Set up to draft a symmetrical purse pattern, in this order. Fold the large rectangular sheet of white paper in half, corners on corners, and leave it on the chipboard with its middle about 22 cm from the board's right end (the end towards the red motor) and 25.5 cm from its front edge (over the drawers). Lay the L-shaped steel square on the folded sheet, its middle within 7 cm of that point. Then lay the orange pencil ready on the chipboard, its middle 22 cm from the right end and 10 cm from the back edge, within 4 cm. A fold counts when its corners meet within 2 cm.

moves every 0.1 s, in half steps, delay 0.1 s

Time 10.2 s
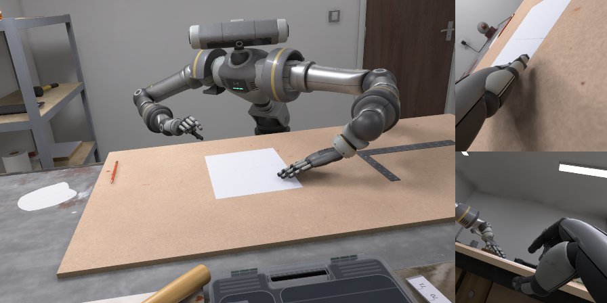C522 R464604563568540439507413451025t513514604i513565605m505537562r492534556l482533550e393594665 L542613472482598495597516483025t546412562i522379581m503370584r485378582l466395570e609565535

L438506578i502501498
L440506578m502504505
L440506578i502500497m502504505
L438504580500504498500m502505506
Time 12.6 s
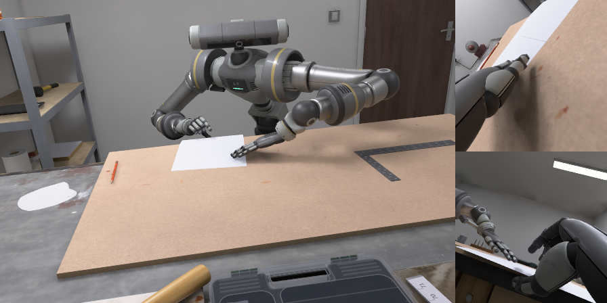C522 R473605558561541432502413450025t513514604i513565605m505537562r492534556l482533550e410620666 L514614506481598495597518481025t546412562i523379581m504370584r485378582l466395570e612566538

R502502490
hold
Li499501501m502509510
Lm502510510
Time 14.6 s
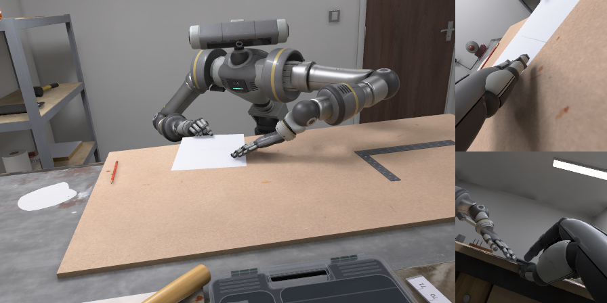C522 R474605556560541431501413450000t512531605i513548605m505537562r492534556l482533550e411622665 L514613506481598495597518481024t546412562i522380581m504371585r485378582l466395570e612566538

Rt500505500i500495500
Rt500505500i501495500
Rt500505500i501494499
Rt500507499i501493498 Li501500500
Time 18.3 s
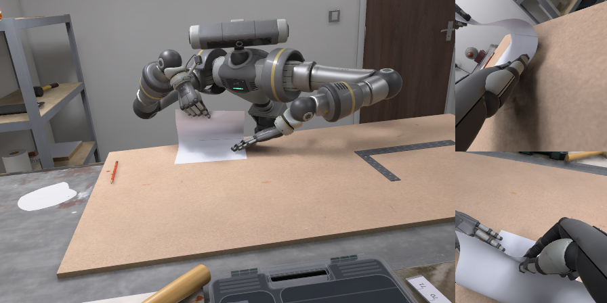C522 R474580525552582524501528404000t513535606i515545606m505538553r492536547l482535543e413582591 L514614520479597493596520482025t546412562i523379581m504371585r485378582l466395570e617568545

R500546458534498506500e526462466 L502510514i499501500m506512512
R500546460532498506500 L502510514
R500542466528498506500 L502510512
R502536472524498506500e532478472 L502512508m505513512
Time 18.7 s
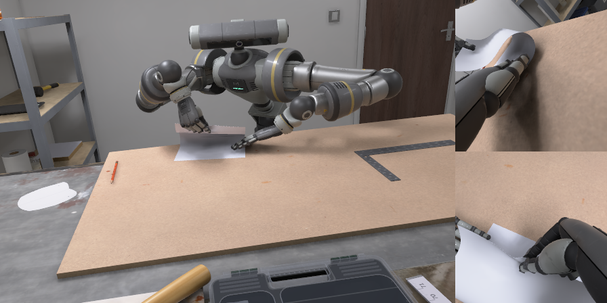C522 R474589518548576545501550414000t512535606i515545606m505538553r492536547l482535543e420576583 L514614523479598493596519482025t546412562i522380581m505370585r485378582l466395570e618568545

R502526478518500504500e524474478
R500518484512500502500e518482486 L502510504
hold
Lm504512511
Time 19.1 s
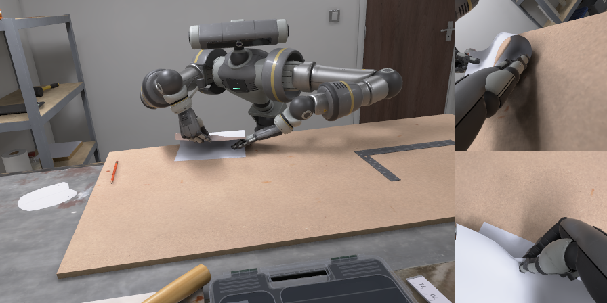C522 R474593515546572552500559419000t512535606i515545606m505538553r492536547l482535543e423572580 L514614523479598493596520482025t546412562i522380581m505371585r485378582l466395570e618568546

hold
hold
R500516488508500502500 Li501500501m504513512
R500532476514500504500e532490480
R502540474514500504500e534484478
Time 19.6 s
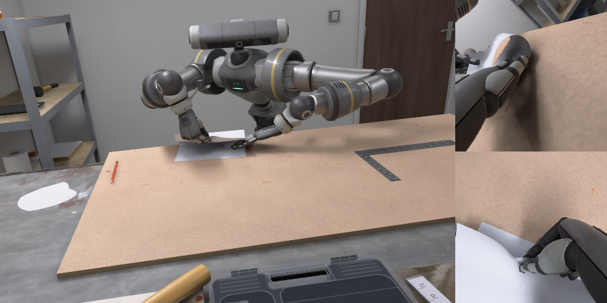C522 R474595513545570555500562421000t512535606i515545606m505538553r492536547l482535543e427571578 L514614523479598493596519481025t546412562i522379581m504370585r485378582l466395570e618568546

R498536478512500502500e528484484 Lm503514513
R498530488e516492490 Li500501501
R500524494e504498498
R500518498e498498502
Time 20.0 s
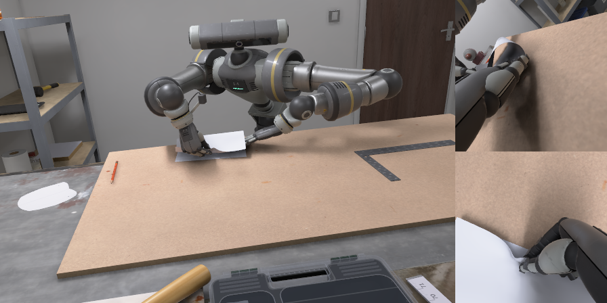C522 R474602510544567560499567426000t512535606i515545606m505538553r492536547l482535543e431569576 L514614523479598493596519481025t546412562i522379581m504370585r485378582l466395570e618568546

R498512498e496498502 Li500501501m503514513
R500508498e498498500
hold
Lm503515513
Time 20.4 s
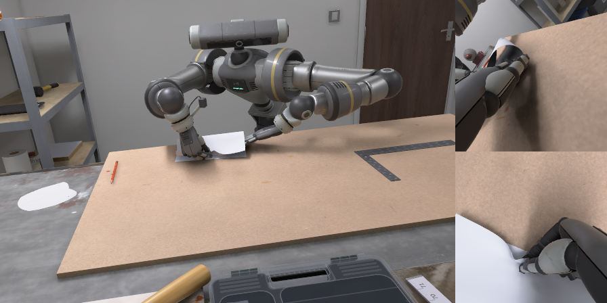C522 R474604509544567560499567426000t512534606i515543606m505538553r492536547l482535543e431568576 L514614523479598493596519481025t546412562i522379581m504371585r485378582l466395570e618568546

hold
hold
L502502500i501501501
L502486500m503515514
L502482500m503515513
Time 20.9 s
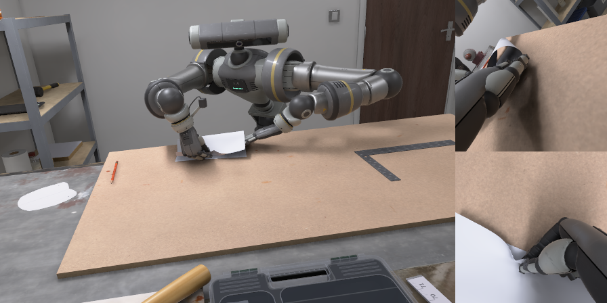C522 R474604509544567560499567426000t512534606i515543605m505538553r492536547l482535543e431568576 L514613523480598493596519481023t546412562i523380582m504373588r485378582l466395570e618568545

L502488500m502510508
L508496498500502496500i500499499m502505504
L518500496500506496500m501502502
L536500490502510496500m501499500
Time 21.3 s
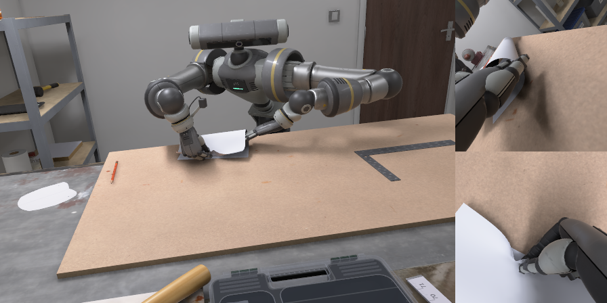C522 R474604509544567560499567426000t512534606i515543606m505538553r492536547l482535543e431568576 L516610523482598494596517479020t546412562i523380581m506381595r485378582l466395570e618568546

L554500484502514496500m500499499
L568496480502518494500m500496497
L574486476502520492500m499494495
L552460478502516494500m498494494
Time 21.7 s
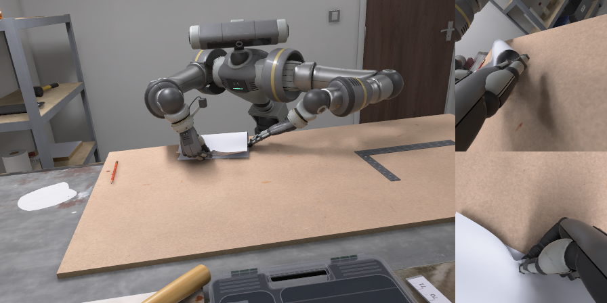C522 R474604509544567560499567426000t512534606i515543606m505538553r492536547l482535543e431568576 L530609519485599497594513467022t546412562i523379581m506376591r485378582l466395570e622570553

L518432482m498497497
R498506500 L496424486m499497497
L490436490
L492460494m500497497
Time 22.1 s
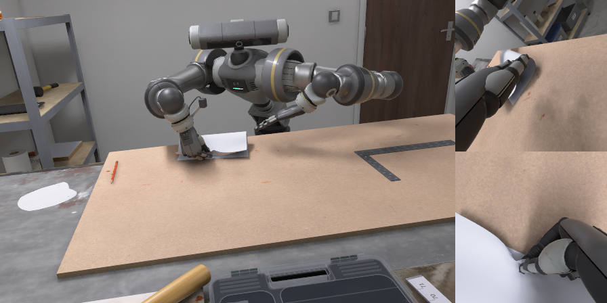C522 R474604509544567560499567426000t512534606i515543606m505538553r492536547l482535543e431568576 L532595517486599498593512464024t546412562i523379581m504373588r485378582l466395570e621570551

L496484496
R500506500 Lm500498497
L500502500
Lm500500499
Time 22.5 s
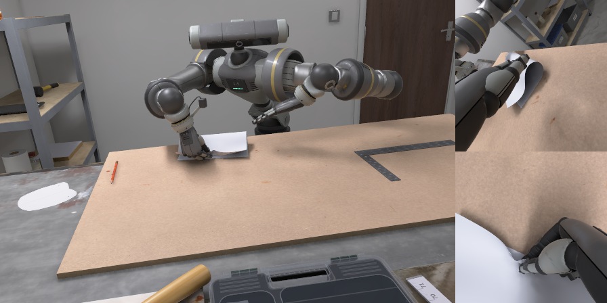C522 R474604509544567560499567426000t512534606i515543606m505538553r492536547l482535543e431568576 L531591516486599498593512464025t546412562i523379581m504371585r485378582l466395570e619570549

R500502500 Lm500501501
R500494500
R500490502e496484502
R500488504t502516495i502486495e494480504
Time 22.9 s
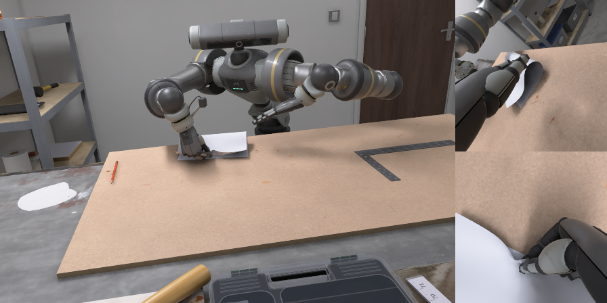C522 R474603509544567560499567426000t512534606i515543606m505538553r492536547l482535543e430567576 L531592516486599498593512464024t546412562i523379581m504371586r485378582l466395570e620570549

R502492508500502500500t501512496i501490496e492486504
R504500510t502511497i502491497m500500501r500499501l500500501e488492506
R502504508500502500500m500499502r500499502l501499502e488492506
R500508506e492494504
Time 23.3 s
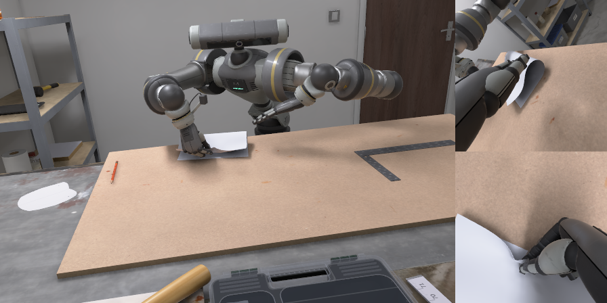C522 R475602511545567559498567426000t512534606i515543606m505538554r492535548l482535543e428564577 L531592516486599498593512464024t546412562i523379581m504371586r485378582l466395570e620570549

R500510504e496498502
R502512502m500500501r500500501l500500501
R500512500
Ri500492497
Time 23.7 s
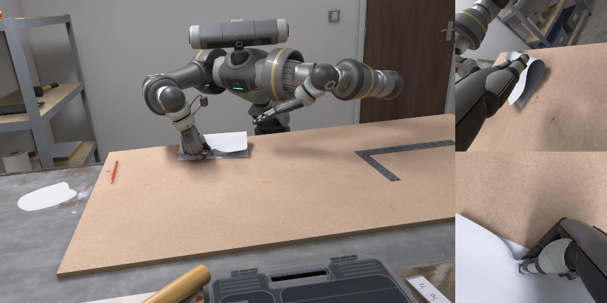C522 R475604512545567559498567426000t512533606i515543605m505537555r492535550l482534545e427564578 L531592516486599498593512464024t546412562i523379581m504371586r485378582l466395570e620569549

R500504500i500492497
Rt501514496i501490496
Rt502516495i502489496m500500499r500500499l500500499
R498504500t502518495i502487495m500501498r500501498
Rt502520494i502486494l500501498
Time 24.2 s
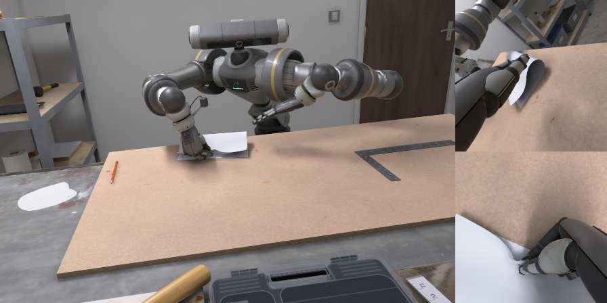C522 R475604512545567559498567426000t512533606i515542605m505537555r492535549l482534545e427564578 L531592516486599498593512464024t546412562i523379581m504371586r485378582l466395570e620569549

Rr500501498
Rm500500499
Rt502520494
Ri501485493
hold
L484500498500500502500
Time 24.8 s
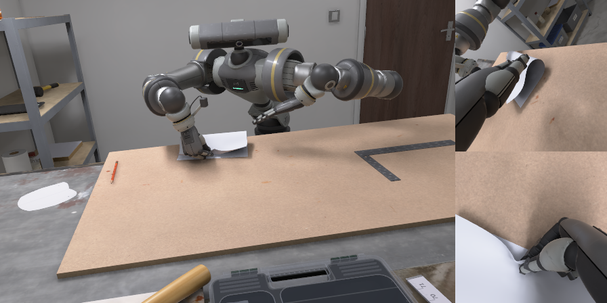C522 R475604512545567559498567426000t511534606i515542605m505538553r492536547l482535543e427564577 L531592516486599498593512464024t546412562i523379581m504371586r485378582l466395570e620569549

L462498498500502502500
L442496498500504502500
L428494498500504502500
L422502500500504504500
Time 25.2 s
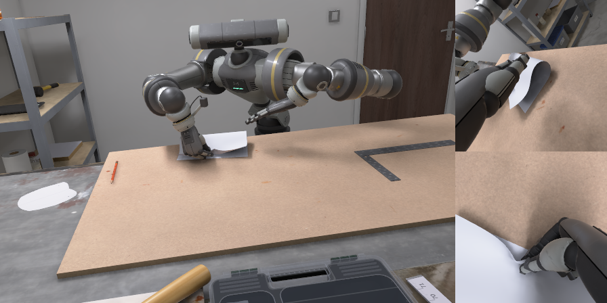C522 R475604512545567559498567426000t511534606i515542605m505538553r492536547l482535543e427564577 L524591516485599498592513463024t546412562i523379581m504371586r485378582l466395570e616567543

L422512506500506504500
L444534516500506502500
L470556526500506502500
R500504500 L492562528500506502500
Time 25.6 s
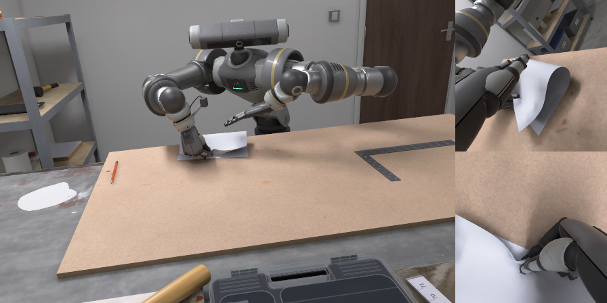C522 R475604512545567559498567426000t511534606i515542605m505538553r492536547l482535543e427564577 L508596518483599499590515459024t546412562i523379581m504371586r485378582l466395570e608563533

L502558526
L504550522500502500500
L506542522500502500500
L506534520
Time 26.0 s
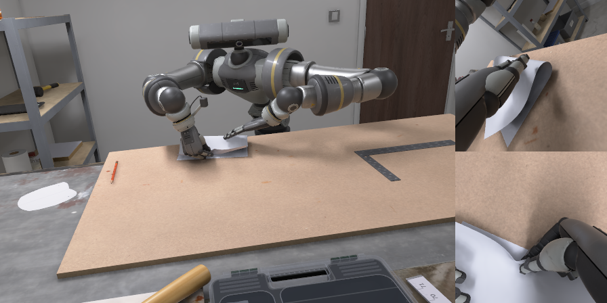C522 R475604512545567559498567426000t511534606i515542605m505538553r492536547l482535543e427564577 L508608524483598500589516456024t546412562i523379581m504371586r485378582l466395570e609565534

L504526518
L504520514
L502514510
L502508506
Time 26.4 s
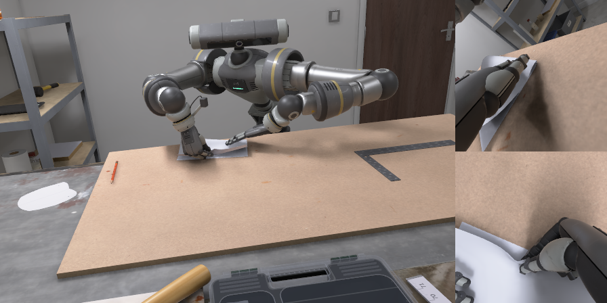C522 R475604512545567559498567426000t511534606i515542605m505538553r492536547l482535543e428564577 L509613528482598500589516456025t546412562i523379581m502370584r485378582l466395570e610566536

Li500501501
Lm503502503
Lm503503503
Li501502502m504503504
Lm504504504
hold
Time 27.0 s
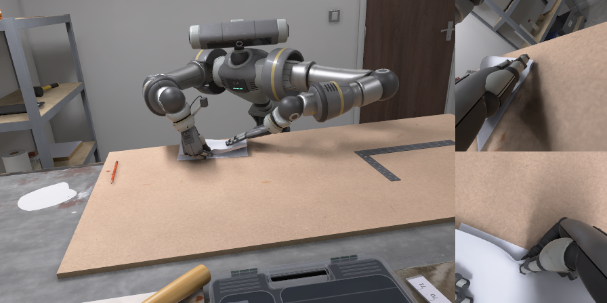C522 R475604512545567559498567426000t511534606i515542605m505538553r492536547l482535543e428564577 L509613528481598500589517457025t546412562i522379580m502370584r485378582l466395570e611566536

Li501502503m505504505
hold
Lm504505505
Rt503518494i502486494 Lm503505505
R498502496t502508497i500495497m500499503r500499501l501499502 L500506500m503505505
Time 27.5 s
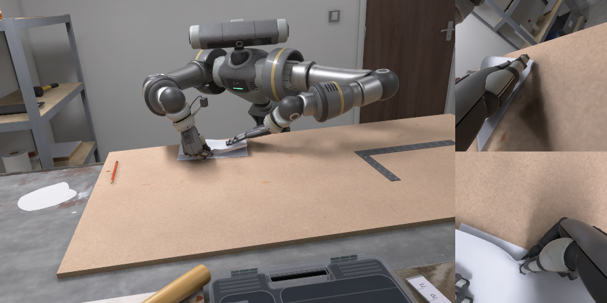C522 R475604512545567559498567426000t511534606i515542605m505538553r492536547l482535543e428564577 L509613528481598500589517457025t546412562i522379581m504370584r485378582l466395570e611566536

R498500494t502495499i499507500m500497505r500498505l501498505 L500508500
R496496492t502491498i498512500m500498507r500498507l501498506 Li502502502m503505506
R498490490t502491498i498514500m500500506r500499506 L502508500
R498486486i498513501l500500503 Lm502506507
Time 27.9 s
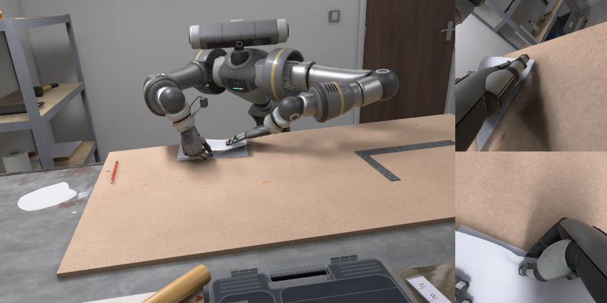C522 R475603511545567559498567426000t512528605i514547604m505536559r492534553l482533548e429564577 L509614528481598500588518457025t546412562i522379581m504370584r485378582l466395570e611566536

R500480482t500497500i499511501r500500502
R504472482496500500500i499505501m500500501l500500501 L500508500i501503503m502507507
R510466492488502498500i500499500
R518464508476504496500i500496500e458476524 Lm501508508
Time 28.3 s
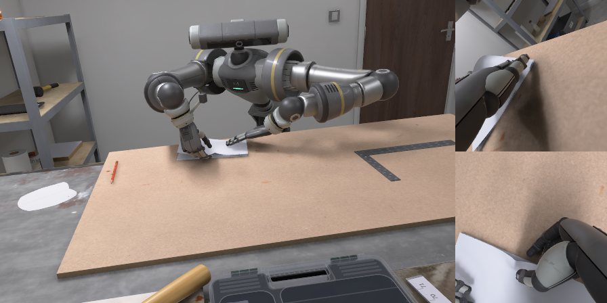C522 R476598507545568557498565424012t512524604i512559605m505537562r492534555l482533550e431561576 L509614528480598500588518457025t546412562i523379581m505370584r485378582l466395570e611566536

R520478522474504496500e444482534
R514510530484502498500e452504530 Li501503504
R506538524 Lm501508508
R502540512i500499500 Lm501508509
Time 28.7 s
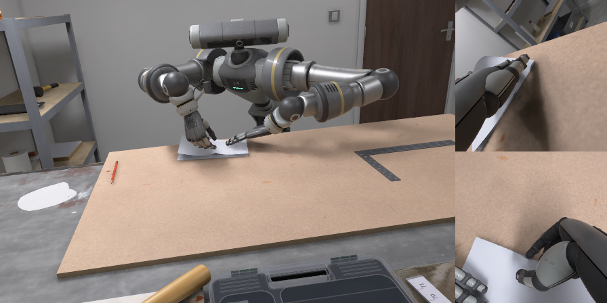C522 R479597512548575546497553416010t512524604i512555605m505536562r492534555l482533550e421561582 L509614528480598500588518457025t546412562i522379581m504370584r485378582l466395570e611566536

R500528502 Li501504504
R500520500 Lm500509510
R500512498
R500506500
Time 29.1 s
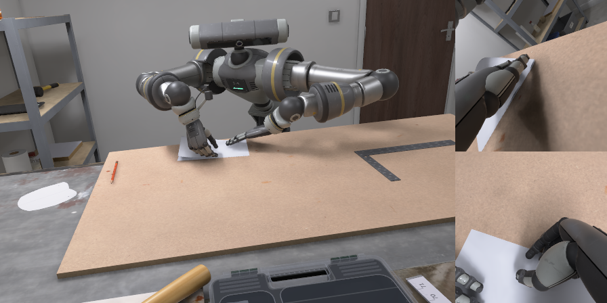C522 R479602512548575546497553416009t512524604i513553605m505536562r492534555l482533550e421563582 L509613528480598500588518457025t546412562i523380581m504370585r485378582l466395570e611566536

R498500500 Lm500509509
R498492500
R492480500i499502500 Li500503503
R482470500i500501500
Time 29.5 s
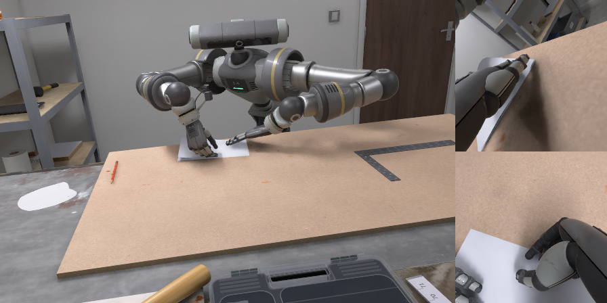C522 R479601513548575546497554416009t512524604i513554605m505536562r492534555l482533550e420562582 L509614528480598501588519457025t546412562i523380581m504370585r485378582l466395570e611566536

R470478500 Lm500510509
R462498500
R464516500 Lm500510509
R480526498 Lm500510510
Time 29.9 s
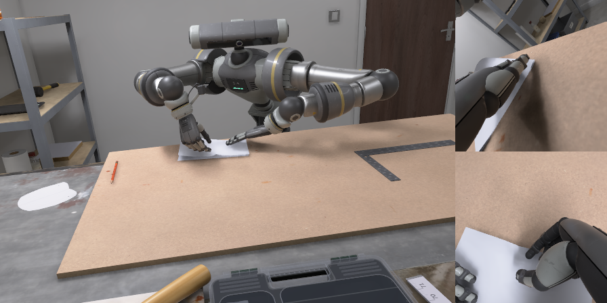C522 R472598513548575546497554416009t512524604i513555605m505536562r492534555l482533550e418562584 L509614528480598501588518456024t546412562i522380581m504371585r485378582l466395570e611566536

R494524498
R500518500
R500510500
Lm500510511
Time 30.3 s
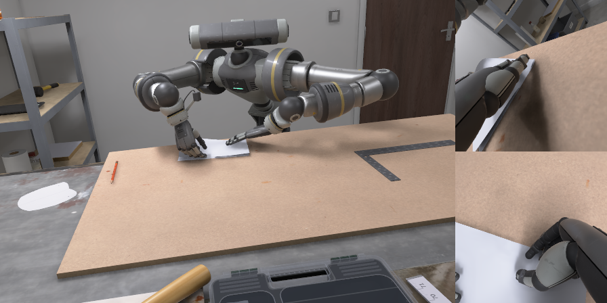C522 R471602513548575546497554416009t512524604i513554605m505536562r492534555l482533550e417564585 L509613528480598500588518456024t546412562i522380581m504371585r485378582l466395570e611566536

R500500498
R500486500 Li501502503
R498468504498500500500
R492452512 Lm500510510
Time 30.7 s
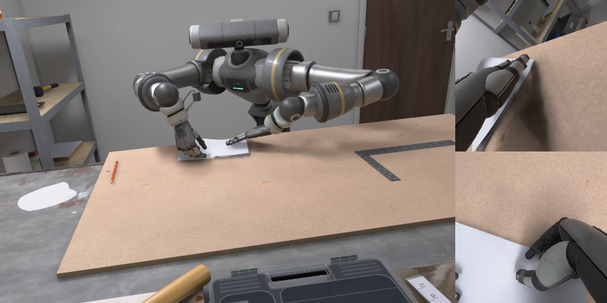C522 R471601513548575546497554416009t512524604i513554605m505536562r492534555l482533550e417563585 L509614528480598501588519456025t546412562i522380581m504370585r485378582l466395570e611566536

R486454534492500498500 Lm500511510
R478474564480502496500
R472494588472502496500e410504598 Li500502502
R474508596470502496500e416512610 Lm500511510
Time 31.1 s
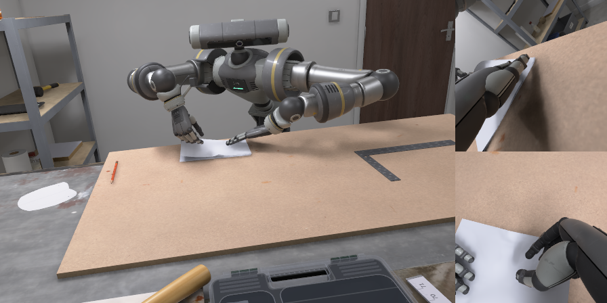C522 R467593523549579537497544410009t512524604i513554605m505536562r492534555l482533550e403560599 L509613528480598501588519456025t546412562i523380582m504371585r485378582l466395570e611566536

R480518584478500496500e438520598
R486532564490500498500
R492540542 Lm500511511
R496536526
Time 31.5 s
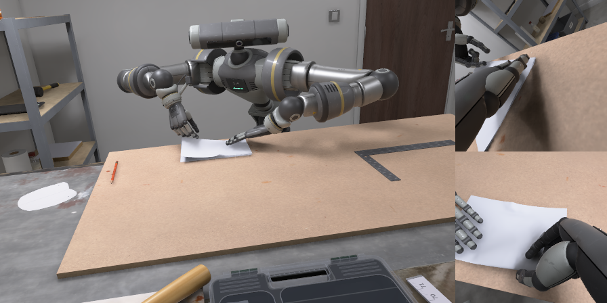C522 R463598539551582525497531405009t512524604i513554605m505536562r492534555l482533550e394565615 L509613528480598500588518456024t546412562i523380582m503371585r485378582l466395570e611566536

R498528518
R498520512
R498514506
hold
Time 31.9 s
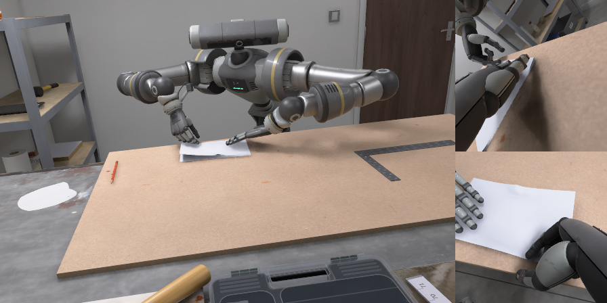C522 R463603543551582525497531405009t512524604i513554605m505536562r492534555l482533550e393567617 L509613528480598500588518456024t546412562i522380582m503371585r485378582l466395570e611566536

hold
hold
R500504502 Li500502501
R500492502i499501501 Lm501512511
R500474500 L500508496
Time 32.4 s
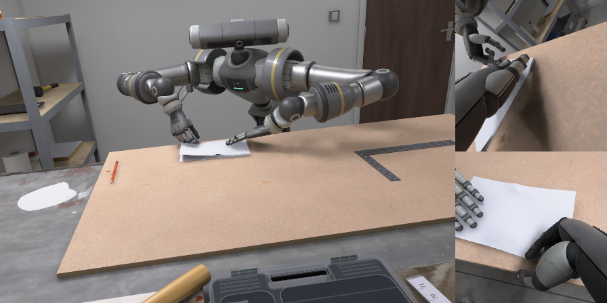C522 R462602544551582526497531405009t512524604i513554605m505536562r492534555l482533550e392567618 L509614528480598501588518456024t546412562i522380581m503371585r485378582l466395570e611566536

R498444494 L496508488
R496426488 L492508476
R490428470e510460480 L484510460m499512511
R482442452e514466470 L476510444498502494500i499500501m498512511
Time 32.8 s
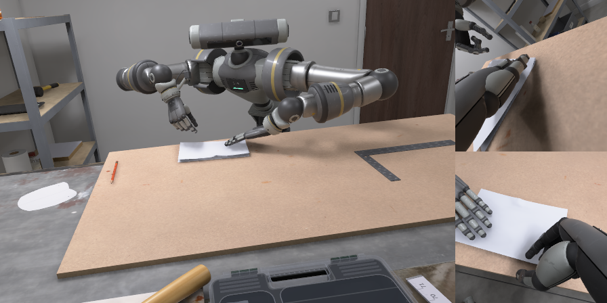C522 R461588541551582525497531405010t512524604i513555606m505536562r492534555l482533550e394560615 L507613524480598500588518456024t546412562i524381582m505371585r485378582l466395570e608565533

R480458448i500500499e516478470 L468510430
R484472456 L462510420i498501502m497512512e446492452
R488478468 L462508418498500494500i498501502
R490488476 L462510416
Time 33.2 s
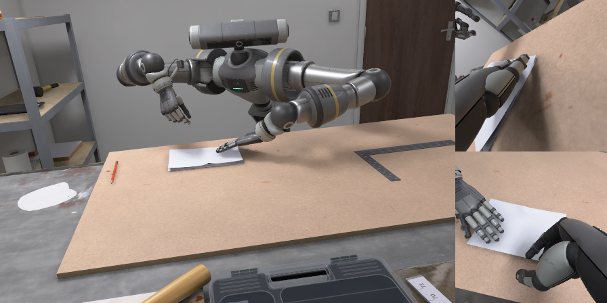C522 R458581531551582526497532405009t512524604i513554605m505536562r492534555l482533550e397556609 L499613509480598501587518454024t546412562i522380582m505371585r485378582l466395570e598563524

R494494486 L460508414498502494500i499501501m497512512
R498500494 L462508418m497512511
L468510430m497511510
L474510444m497511510
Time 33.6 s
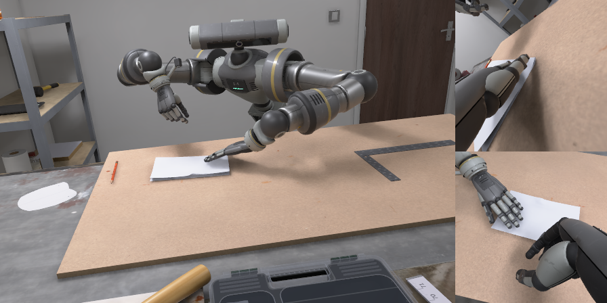C522 R457580530551582526497531405009t512524604i513554605m505536562r492534555l482533550e398556608 L491613492480598501586518453024t546412562i522380582m504371586r485378582l466395570e585562516

L480510458498500494500i500499500
L486510470i501499499m497511510
L494510484
L498510492
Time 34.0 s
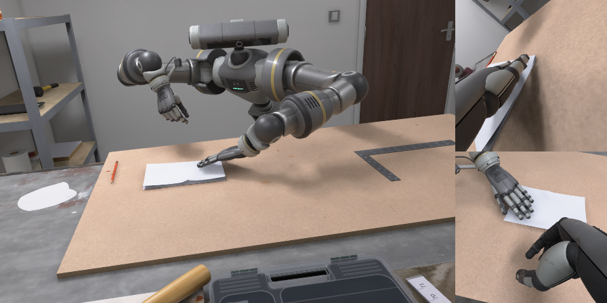C522 R457580530551582526497531405009t512524604i513554605m505536562r492534555l482533550e398556608 L488613486480598501586518452024t546412562i522379581m504371586r485378582l466395570e579562513

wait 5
R498502496 Lm497511510
hold
hold
hold
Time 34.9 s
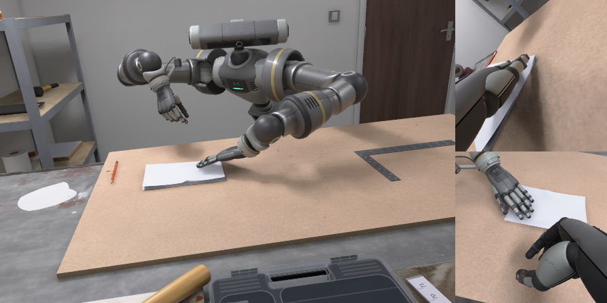C522 R457580529551582526497532405009t512524604i513554605m505536562r492534555l482533550e398556608 L488613486480598501586518452024t546412562i522379581m503371586r485378582l466395570e579562513

L492508494
R500502498 L482508492
L478510490
L478510492m499511510
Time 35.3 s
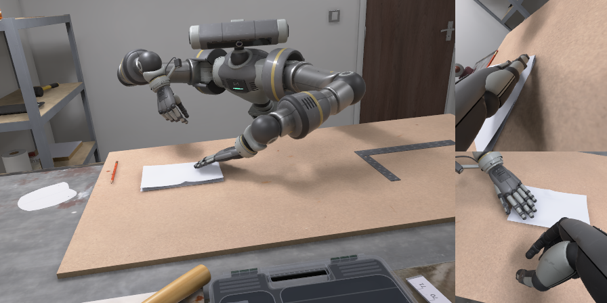C522 R457580529551582526497531405009t512524604i513554605m505536562r492534555l482533550e398556608 L485613485480598501586518452024t546412562i522379581m502372586r485378582l466395570e576562512

hold
L494510498
hold
Lm500510510
R498502500 L498508498
R490500508500502500500 L500500498
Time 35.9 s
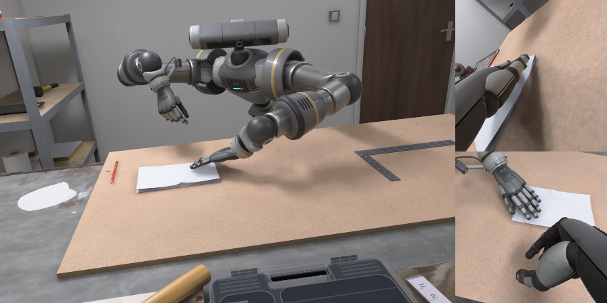C522 R457580529551582526497532405009t512524604i513554605m505536562r492534555l482533550e398556608 L484613484480598501586518453024t546412562i522379581m503372587r485378582l466395570e575562512

R480498516500506500500 L500488500m500509509
R470498528500510498500 L500468500m500507508
R464498536500512500500 L502450498500498496500m501504504
R458496540500512500500 L514440500500492496500m501499499e520482510
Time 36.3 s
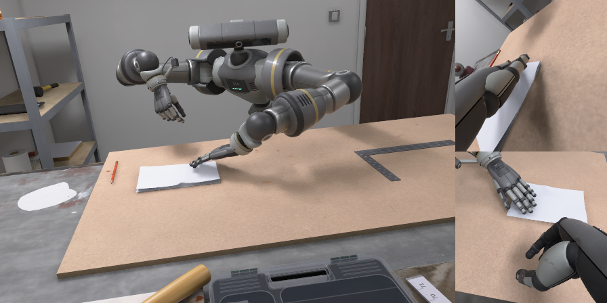C522 R453580533553582523493532405009t512524604i513555605m505536562r492534555l482533550e395556613 L484610484481598501586517453021t546412562i522379581m503379594r485378582l466395570e575560512

R458496540500512500500 L534444504502484498500m501495495
R460498540500512500500 L556460506504474498500m500494494
R460500540500512500500e484498554 L568476504504466498500m500495495
R458500540502512500500e484496560 L574484506504464498500m500496495
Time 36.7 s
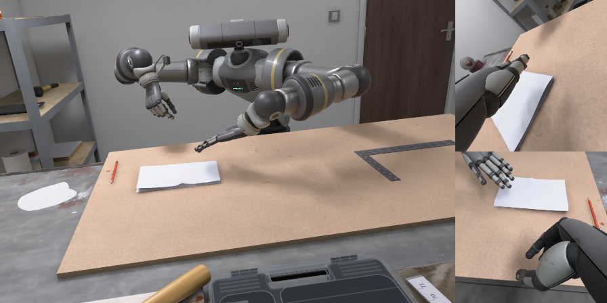C522 R443579543555582517483531406009t512524604i513555605m505536562r492534555l482533550e389556628 L493598485483599500593516467023t546412562i522379581m504375590r485378582l466395570e588557518

R460498540502512500500 L576484506504462498500
R466496534500510500500 L576482506504462498500
R472498526500508500500 L574482506504464498500
R480500518500506500500 L574484506504464496500
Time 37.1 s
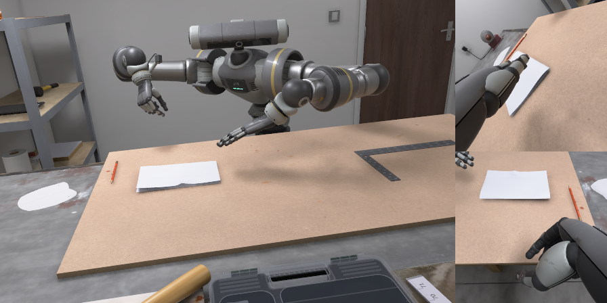C522 R435578551556582513475531408009t512524604i513555605m505536562r492534555l482533550e387556639 L510594486485599498599515495024t546412562i522379581m504372586r485378582l466395570e604561529

R486500512500504500500 L576484506504464496500
R492500506 L576484506504462498500
L574484506504462498500
R500502500 L572486506504464498500
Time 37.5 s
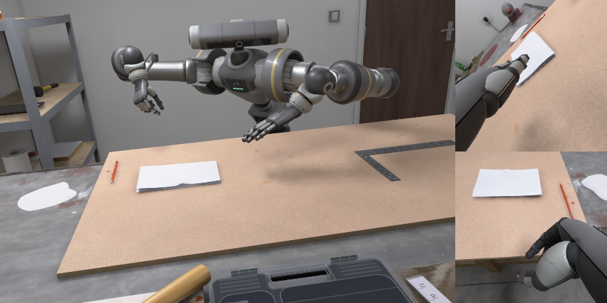C522 R433578553556582511473531409009t512524604i513555605m505536562r492534555l482533550e387557641 L526590488487599496596513524024t546412562i522379581m504371586r485378582l466395570e615568541

L570488508506464498500e532524548
L570490508506464498500e526522550
L570490508504464496500e524520548
L566494508504464496500e522518548
